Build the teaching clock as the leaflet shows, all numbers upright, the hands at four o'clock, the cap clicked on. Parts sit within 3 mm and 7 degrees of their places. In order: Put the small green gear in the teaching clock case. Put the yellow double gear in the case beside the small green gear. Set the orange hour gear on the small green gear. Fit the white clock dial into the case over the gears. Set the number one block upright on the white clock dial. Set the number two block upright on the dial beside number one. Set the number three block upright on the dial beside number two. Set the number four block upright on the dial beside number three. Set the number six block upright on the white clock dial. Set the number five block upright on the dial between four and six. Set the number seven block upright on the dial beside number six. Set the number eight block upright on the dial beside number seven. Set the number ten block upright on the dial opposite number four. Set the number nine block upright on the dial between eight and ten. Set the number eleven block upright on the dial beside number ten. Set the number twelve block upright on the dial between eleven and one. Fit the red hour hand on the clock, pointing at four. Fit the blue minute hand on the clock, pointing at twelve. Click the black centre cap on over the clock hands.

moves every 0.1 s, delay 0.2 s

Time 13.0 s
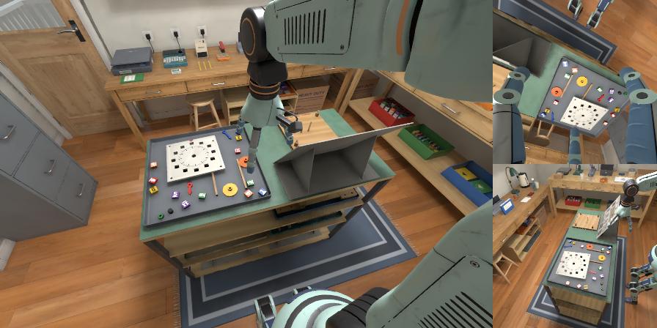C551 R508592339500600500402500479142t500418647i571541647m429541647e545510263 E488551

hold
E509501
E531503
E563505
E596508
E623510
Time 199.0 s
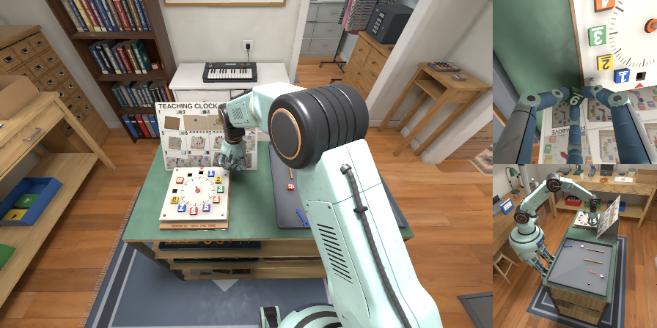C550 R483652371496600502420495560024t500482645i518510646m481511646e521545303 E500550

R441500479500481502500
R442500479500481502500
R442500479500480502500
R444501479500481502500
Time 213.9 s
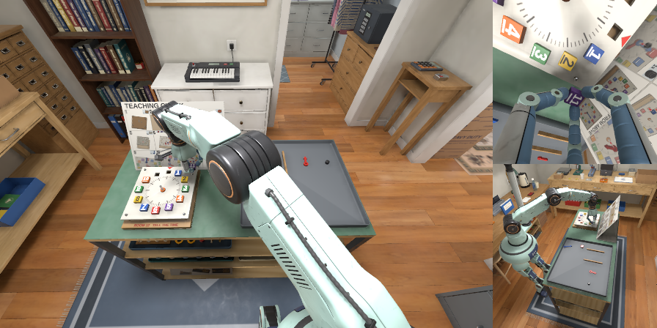C550 R444652372503600508497492600025t500481645i518510647m481510646e498566303 E500550

hold
hold
B500503500
Rt500505498i486496494m514496494 B500509500
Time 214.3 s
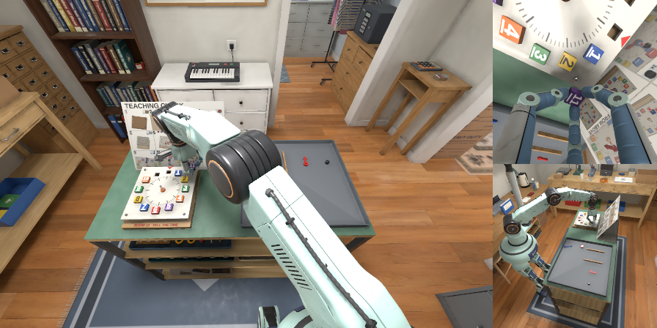C550 R444652372503600509497491600025t500481645i518510647m481510646e498566303 E500550

B500516500
Rm513497495 B500522500
B500526500
B500530499
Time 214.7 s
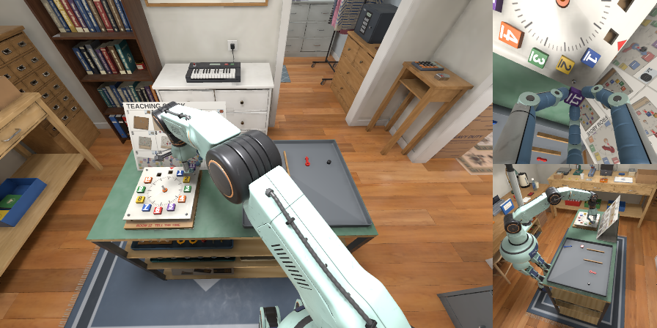C550 R444651372502600509497491600025t500481645i518510647m481510646e497566303 E500550

B500533499
B500535500
B500534500
B500533499
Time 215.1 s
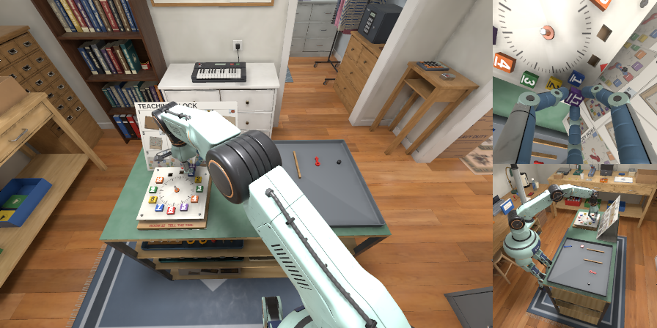C550 R444651372502600509497491600025t500481645i518510647m481511646e497566303 E500550

B501531499
B501528500
B500524500
B500519500
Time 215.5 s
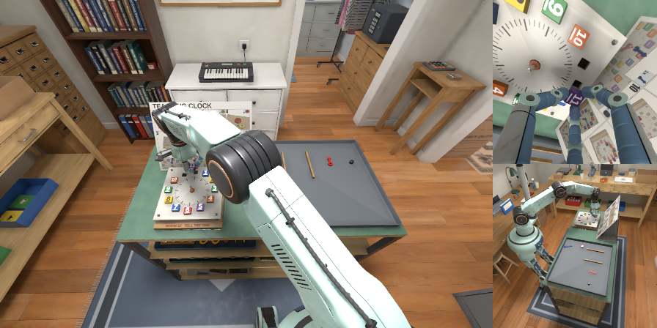C550 R444651372503600509497491600025t500481645i518510647m481511646e498566303 E500550

B500513500
B500506500
hold
hold
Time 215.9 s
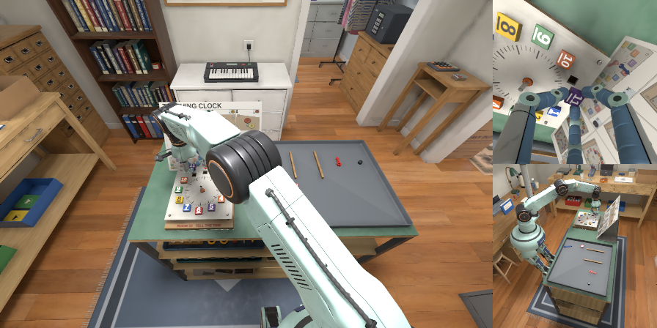C550 R445652372503600509497491600025t500481645i518510647m481511646e498566303 E500550

hold
hold
R499502500
R499508500
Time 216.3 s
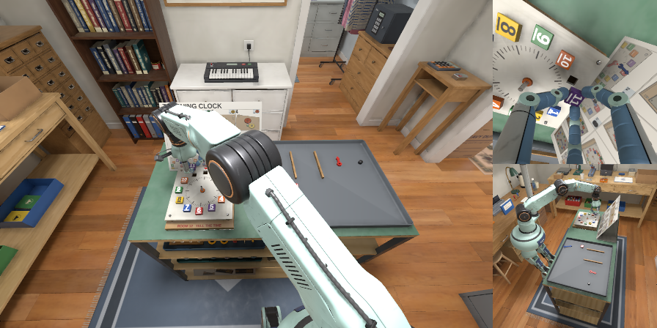C550 R444652372503600509497491600025t500481645i518510647m481511646e498566303 E500550

R499514499
R499517499
R499515500
R500509500
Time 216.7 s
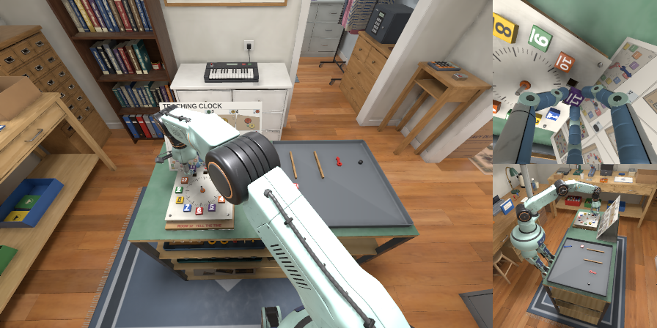C550 R444655372503600509497491600025t500481645i518510647m481511646e497567303 E500550

hold
R500500500
hold
hold
